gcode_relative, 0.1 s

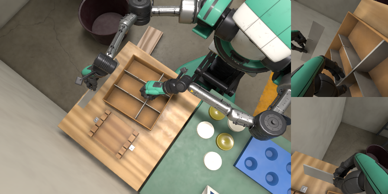R 627 -436 158, 36 22 -90, -6 -96 -26, 0, tips 15 39 124, 24 53 126, 6 54 125, -10 41 58, -21 40 52. L 495 -229 58, 44 1 -90, -17 98 -7, 16, tips 15 -32 125, 24 -61 125, 7 -63 125, -10 -41 59, -22 -40 54. Base. Camera 678 -101 990, -18 -15 -97, -60 80 -1

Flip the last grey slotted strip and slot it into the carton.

T1 G91 G1 X0.3 Y9.9 Z4.9 A3.9 B-1.0 C0.7 S0.0
T2 G91 G1 X5.1 Y7.0 Z17.5 A-2.8 B-0.9 C-0.8 S21.0
T2 M100 (ring) 0.1 -0.7 2.9
